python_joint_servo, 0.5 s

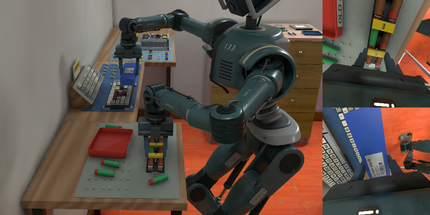R joints 100 70 -95 106 -85 93 -44, 427 -352 131, 0 0 -100, -98 18 0, 58. L joints 79 51 -88 117 81 -89 -35, 397 196 39, 0 2 -100, -98 18 0, 47. Torso joints 328. Base. Camera 581 1320 711, -16 -90 -41, -99 17 1
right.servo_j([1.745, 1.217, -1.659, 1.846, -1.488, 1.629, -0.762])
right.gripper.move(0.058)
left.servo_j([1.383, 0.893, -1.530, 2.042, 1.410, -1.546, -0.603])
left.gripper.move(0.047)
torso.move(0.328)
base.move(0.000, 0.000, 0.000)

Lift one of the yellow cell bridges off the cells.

right.servo_j([1.745, 1.218, -1.658, 1.848, -1.488, 1.629, -0.762])
right.gripper.move(0.049)
left.servo_j([1.399, 0.900, -1.515, 2.055, 1.427, -1.561, -0.599])
left.gripper.move(0.037)
